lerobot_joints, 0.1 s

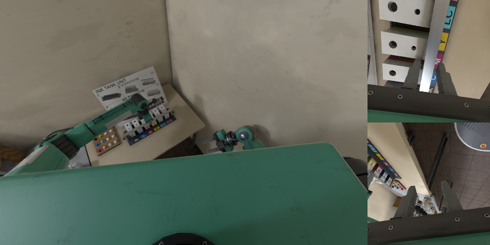R joints -21 24 -4 130 -121 86 -101, 316 -160 185, 4 67 -74, -82 -40 -41, 44. L joints 43 34 -67 89 52 -83 -12, 559 186 101, 0 0 -100, -88 -47 0, 28. Torso joints 855. Base. Head -6 61. Camera 119 -7 828, 49 -5 -87, -11 -99 0
{"right_j1.pos": -20.8, "right_j2.pos": 23.7, "right_j3.pos": -4.5, "right_j4.pos": 129.7, "right_j5.pos": -120.5, "right_j6.pos": 86.4, "right_j7.pos": -101.3, "right_grip.pos": 40, "left_j1.pos": 42.7, "left_j2.pos": 33.5, "left_j3.pos": -67.1, "left_j4.pos": 88.9, "left_j5.pos": 52.2, "left_j6.pos": -82.9, "left_j7.pos": -12.3, "left_grip.pos": 26, "t1.pos": 854.9, "forward.pos": 0.0, "left.pos": 0.0, "turn_left.pos": 0.0, "pan.pos": -6.1, "tilt.pos": 60.6}

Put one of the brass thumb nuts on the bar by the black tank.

{"right_j1.pos": -20.8, "right_j2.pos": 23.7, "right_j3.pos": -4.5, "right_j4.pos": 129.7, "right_j5.pos": -120.5, "right_j6.pos": 86.4, "right_j7.pos": -101.3, "right_grip.pos": 40, "left_j1.pos": 42.8, "left_j2.pos": 33.6, "left_j3.pos": -67.0, "left_j4.pos": 89.2, "left_j5.pos": 52.3, "left_j6.pos": -83.1, "left_j7.pos": -12.2, "left_grip.pos": 26, "t1.pos": 855.0, "forward.pos": 0.0, "left.pos": 0.0, "turn_left.pos": 0.0, "pan.pos": -6.0, "tilt.pos": 60.6}
